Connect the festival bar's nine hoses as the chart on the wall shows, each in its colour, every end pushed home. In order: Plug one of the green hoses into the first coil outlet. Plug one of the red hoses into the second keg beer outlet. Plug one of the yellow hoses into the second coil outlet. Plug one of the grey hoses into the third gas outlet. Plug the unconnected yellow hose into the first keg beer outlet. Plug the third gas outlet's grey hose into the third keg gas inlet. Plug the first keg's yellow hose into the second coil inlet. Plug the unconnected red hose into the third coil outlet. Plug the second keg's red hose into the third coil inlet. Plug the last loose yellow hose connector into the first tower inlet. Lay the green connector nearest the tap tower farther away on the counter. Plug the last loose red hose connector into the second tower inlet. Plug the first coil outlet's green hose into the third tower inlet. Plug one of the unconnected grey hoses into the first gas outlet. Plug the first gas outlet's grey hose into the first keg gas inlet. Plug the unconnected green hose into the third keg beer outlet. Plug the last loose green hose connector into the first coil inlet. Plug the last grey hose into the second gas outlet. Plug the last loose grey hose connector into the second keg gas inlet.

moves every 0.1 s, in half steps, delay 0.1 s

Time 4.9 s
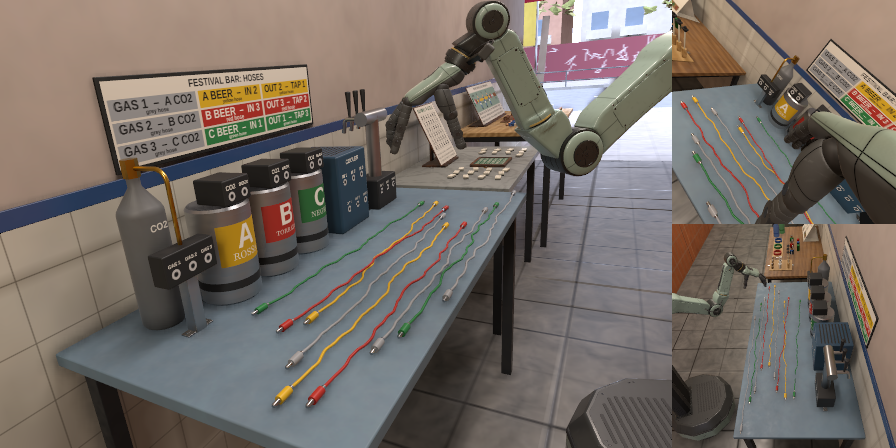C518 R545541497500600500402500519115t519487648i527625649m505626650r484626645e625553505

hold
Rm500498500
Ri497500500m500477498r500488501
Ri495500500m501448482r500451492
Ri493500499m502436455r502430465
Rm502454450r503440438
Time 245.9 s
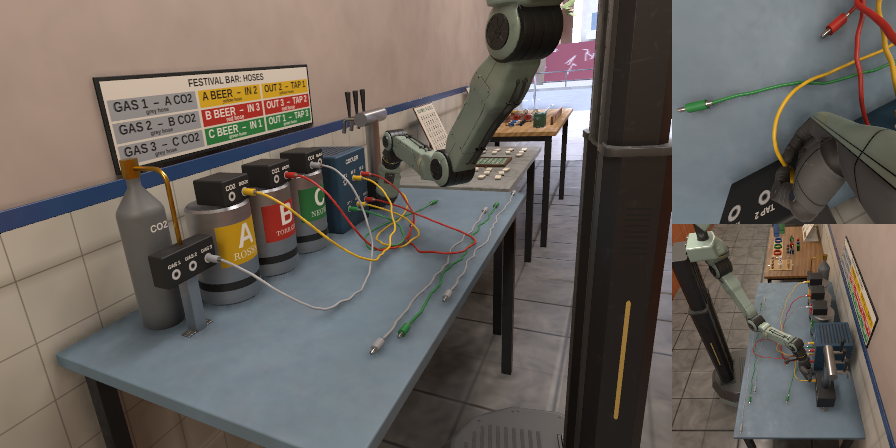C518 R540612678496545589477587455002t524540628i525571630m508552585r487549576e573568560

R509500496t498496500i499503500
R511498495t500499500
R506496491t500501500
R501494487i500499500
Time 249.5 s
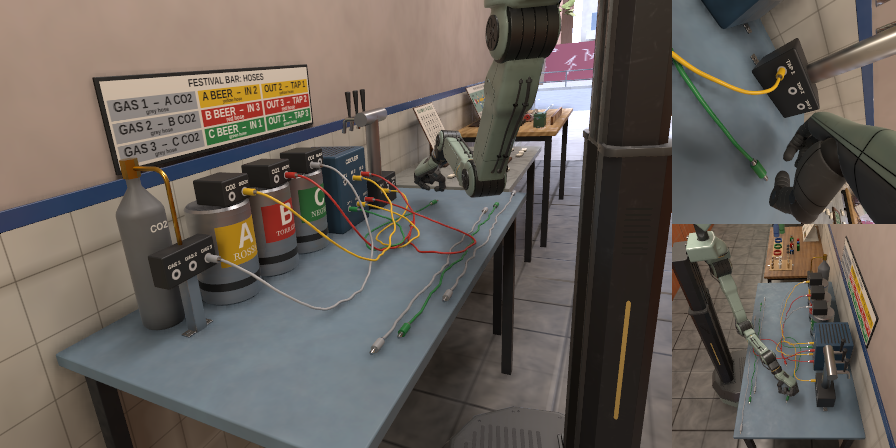C518 R582614678533587538428497570008t522537629i524576631m508552589r487548580e592575553

hold
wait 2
R498514497
R497530495
R494542495
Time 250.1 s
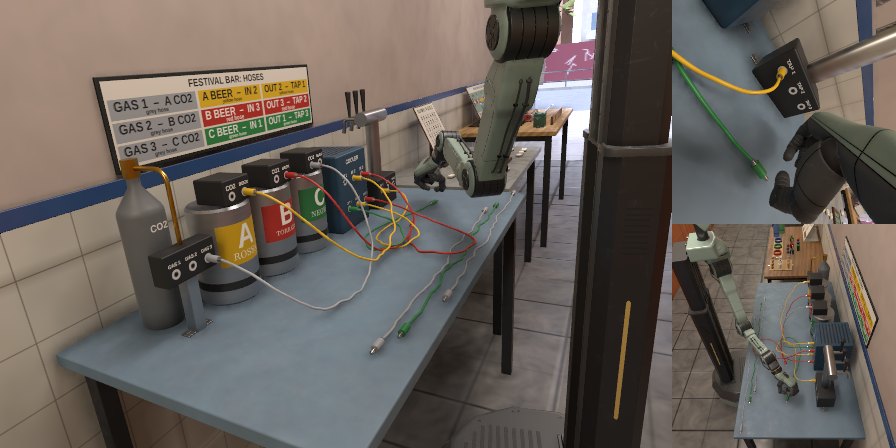C518 R582615678533586538428497570008t522537629i524576631m508552589r487548580e592576553

R495546496
R497542495
R498532497
R499522498
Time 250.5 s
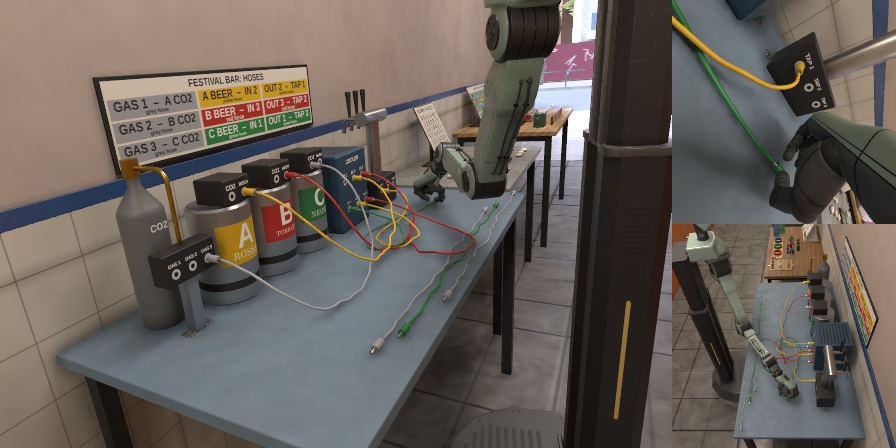C518 R581625677533587538428497570008t522537629i524576631m508552589r487548580e592577551

R499514498
R499508498
R499508498500502500500
hold
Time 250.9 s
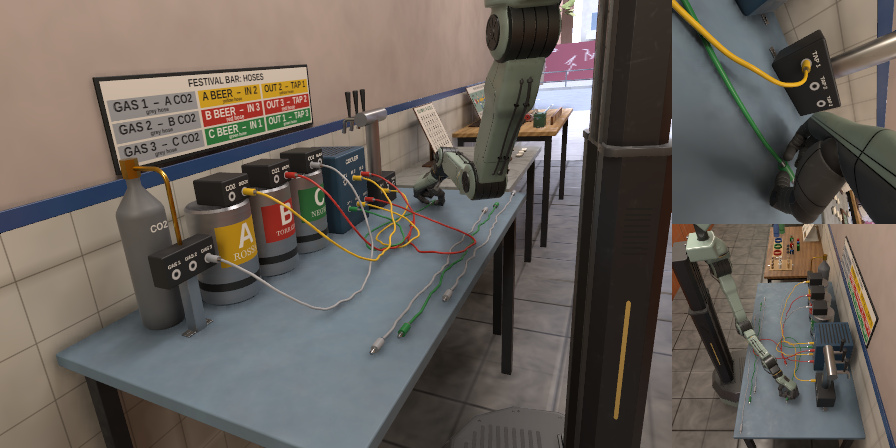C518 R581627677533586538428496570008t522537628i524576630m508552589r487548580e592577551

hold
Ri500499500
Rt501504500i501496500
hold
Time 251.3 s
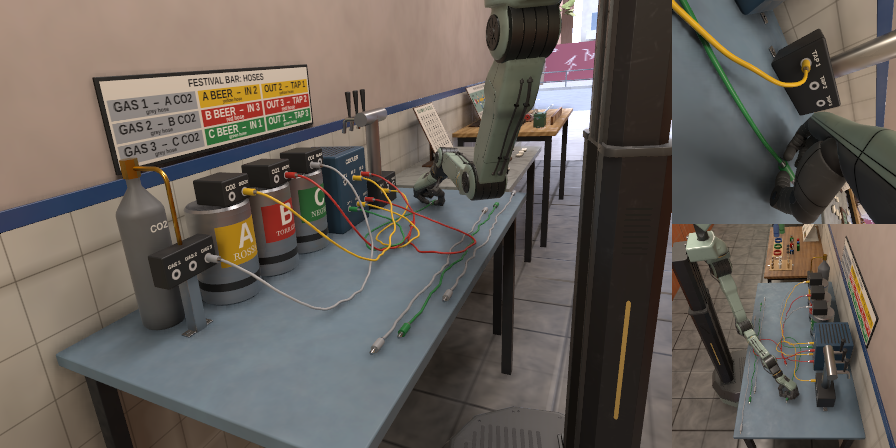C518 R581627677533586538429496570008t522537628i524575630m508552589r487548580e591577551

Ri501496500
R500506497i500496501
Rt500497500i499500500
Rt501506497i501493497m500500498r500500498
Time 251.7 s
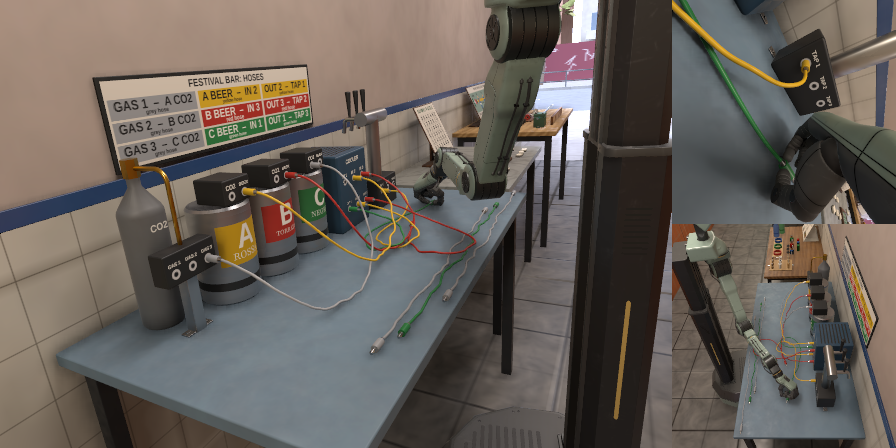C518 R581627677533586538429496570003t522540629i524571630m508552589r487548580e591577551

Rt502515492i503486492m500500496r500500496
Rt503521489i504481489
Rt503519490m500500496r500500496
Rt503521489i504480489m500500496r500500497
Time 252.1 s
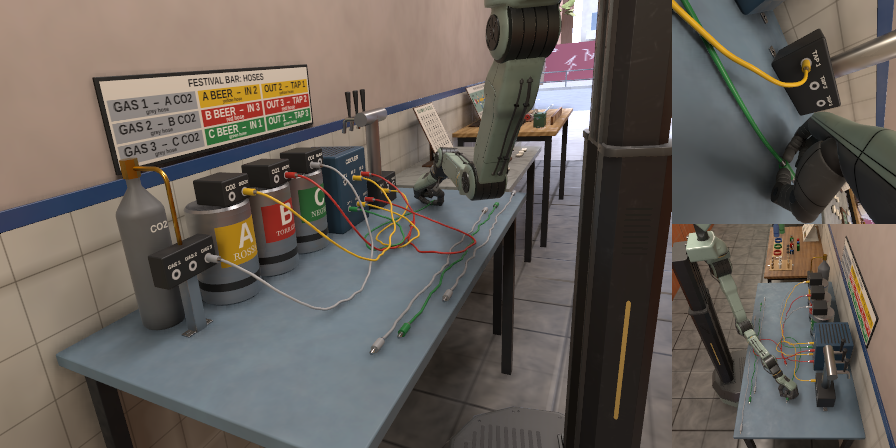C518 R581627677533586538429496570002t522541628i525570629m508552586r487548576e591577551

Rm500500496r500500497
Rm500500496r500501497
Rm500500496r500501497
R502508499
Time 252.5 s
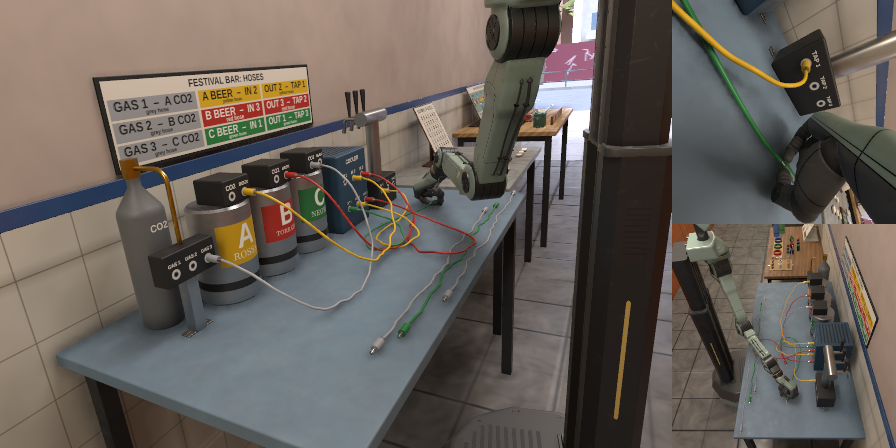C518 R581627677533586538429496570002t522540628i524570630m508552580r487549572e591577551

Rm500501497r500501497
hold
hold
R509498499m500501499r500502499
R519490496
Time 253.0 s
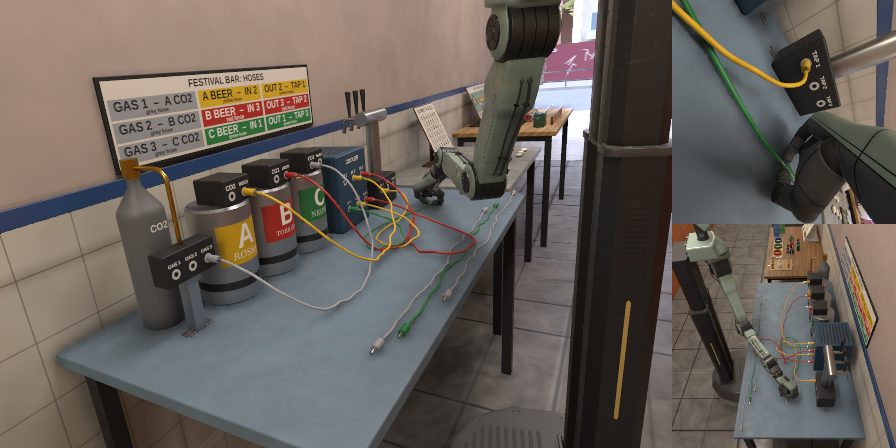C518 R581627677533586538429496570002t522540628i524570630m508553577r487550568e591577551

R534480496t503520489i504482489m500501499r500501499
R545474495t502516492i503485492m500500498r500501498
R555476495500498500500t501512494i502489494m500501497
R562482497500494500500t501509495i502491495m500500499
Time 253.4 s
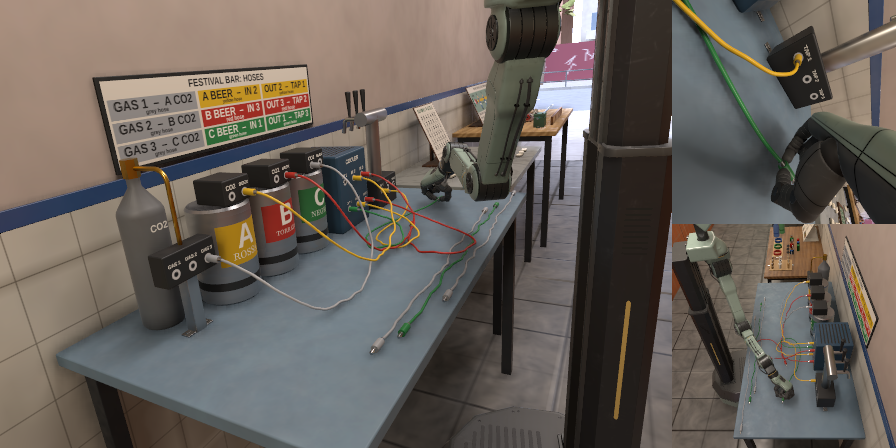C518 R589623676533586538429496570003t522540628i524570630m508554575r487552567e594577550

R567488501500488500500
R567492504500482500500r500500501
R563498509498474501500t502511495i502490495m500500501
R558504513498468501500t502513494i502488493r500499501
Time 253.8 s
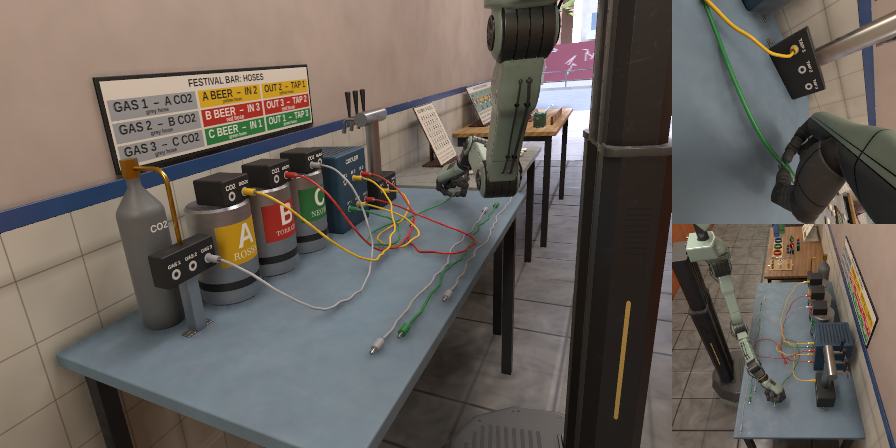C518 R603621676528586542421496561003t522540628i525570630m508554574r487553566e601576551

R544512520500464500500t502515493i502486492
R530516525499464498500t502517491i503484490
R517518527499468498500t503520489i504482489
R504520527500476500500t503522488i504480488
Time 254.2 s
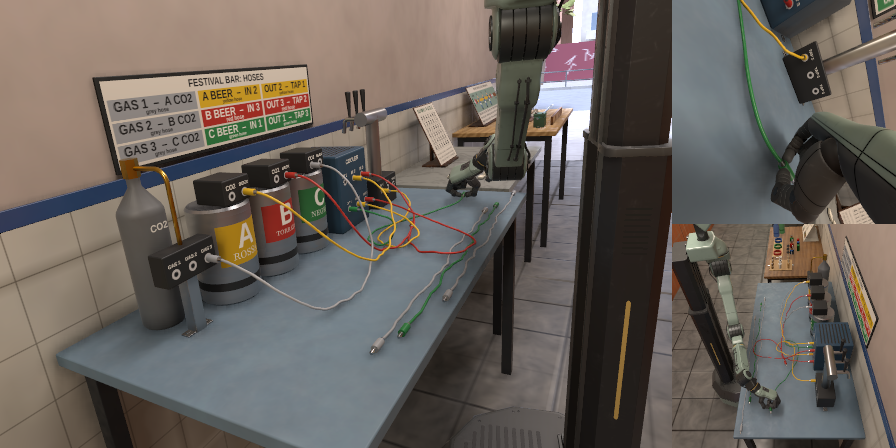C518 R611624682517586548408497539003t522540628i524570630m508555575r487552567e610568562

R495518521500484500500
R493514515t503523487i505479487
R493508507
Rt502521489i503481488
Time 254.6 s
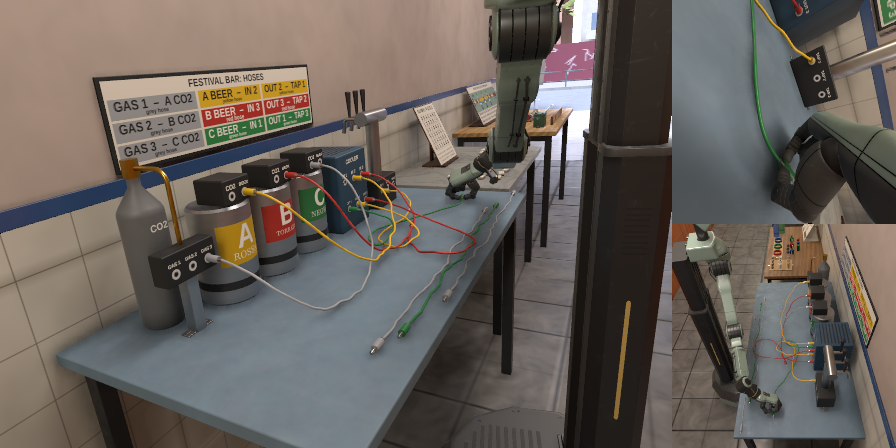C518 R611627686512586549404497529002t523541628i524570630m508555575r487552567e613558572

R497504500t502522488i504480488
Ri505479487
R499506498t503522487
hold
